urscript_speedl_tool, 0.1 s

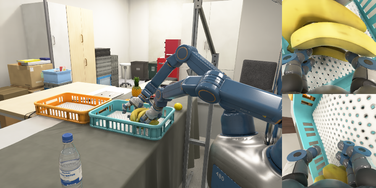R -77 443 1166, -67 68 -30, 58 73 37, 34, tips 0 -30 116, 15 28 117, -15 27 117. L 55 451 1086, -30 83 47, 73 -12 67, 70, tips 0 47 116, 16 -45 117, -15 -45 117. Camera 516, 0 26 96, 100 0 0

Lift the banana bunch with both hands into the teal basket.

speedl(in_tool([0.046, -0.018, -0.006, 0.00, 0.00, 0.00]), a=5) # right
rq_move(163) # right
set_thumb([0.000, -0.020, 0.000]) # right
set_index([0.000, 0.020, 0.000]) # right
set_middle([0.000, 0.030, 0.000]) # right
speedl(in_tool([-0.030, 0.003, -0.031, 0.00, 0.00, 0.00]), a=5) # left
rq_move(79) # left
set_thumb([0.000, 0.030, 0.000]) # left
set_index([-0.010, -0.039, -0.002]) # left
set_middle([0.000, -0.020, 0.000]) # left
